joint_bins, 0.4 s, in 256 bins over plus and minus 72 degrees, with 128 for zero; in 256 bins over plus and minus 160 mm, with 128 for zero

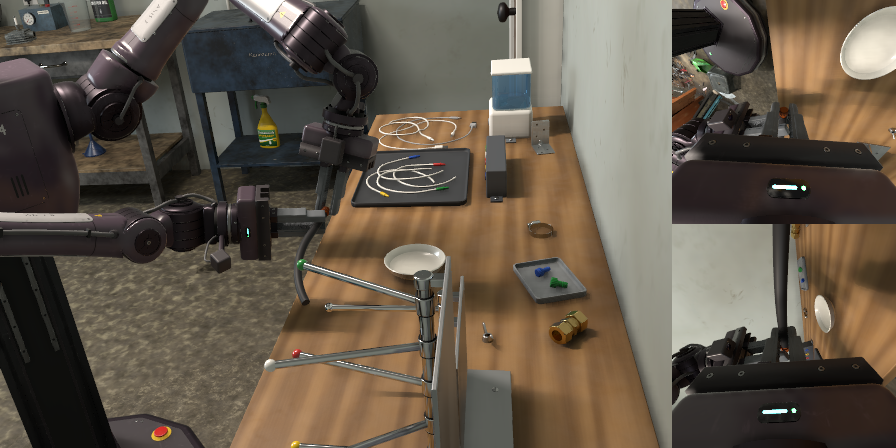R joints 88 -18 -113 77 12 -36 16, 443 408 136, 50 86 -12, -18 -4 -98, 11. L joints -14 136 -9 96 -50 60 64, 424 441 146, -5 -32 -95, 79 57 -24, 13. Torso joints 601. Camera 1297 -63 612, -77 45 -44, 55 83 -11

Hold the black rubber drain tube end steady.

128 128 128 128 128 128 128 0 127 128 130 128 128 127 129 64 128
